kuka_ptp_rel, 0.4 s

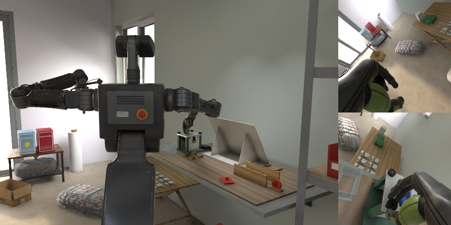R joints 73 38 -74 58 74 -50 2, 676 -273 160, 2 -1 -100, 95 31 1, 17, tips 14 31 124, 24 62 125, 6 63 125, -10 43 56, -22 41 51. L joints 85 89 -56 144 78 -97 71, 330 329 352, 0 0 -100, -94 -34 -1, 9, tips 15 -29 124, 15 -64 125, 7 -44 74, -10 -40 66, -22 -39 60. Torso joints 466. Base. Camera -1280 -187 571, 99 2 -14, 2 -100 0

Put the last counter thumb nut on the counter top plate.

R: PTP_REL {A1 -0.93, A2 -0.31, A3 0.06, A4 -0.59, A5 -0.21, A6 0.96, A7 -0.31}
R: GRIP(1.7)
L: GRIP(9.2)
